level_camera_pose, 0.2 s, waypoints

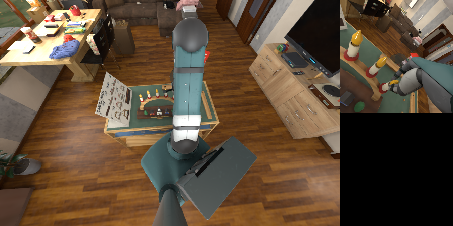R 35 707 587, 1 100 0, -3 0 100, 3, tips 14 33 124, 19 58 126, 7 45 70. Base. Camera 1709, 0 87 50, 100 0 0
R509677397501600500497500600003t500500500i500500500m500500500 B500500500

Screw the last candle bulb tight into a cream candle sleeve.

R509677397501600500497500600000t506515495i500487495m500500499
